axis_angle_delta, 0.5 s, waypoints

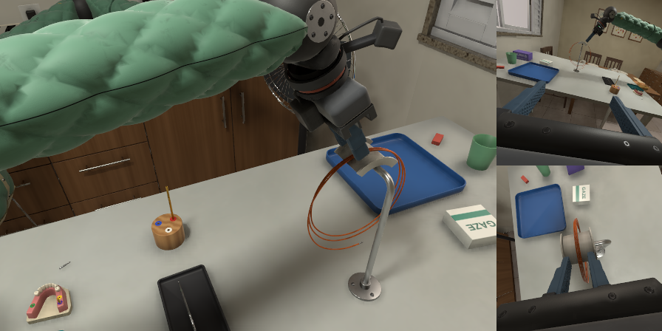R 910 -458 1153, 48 9 -87, 17 -99 0, 29. L 809 163 1075, 21 -97 -7, -98 -21 1, 110. Camera 688 -839 1438, 15 78 -61, 98 -22 -3

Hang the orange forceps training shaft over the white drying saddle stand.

right position: -4.5 -0.8 7.1; rotation: 0.18 -0.73 0.67 0.1; gripper: 5.0
left position: -0.1 0.0 0.1; rotation: -0.16 -0.97 0.20 0.1
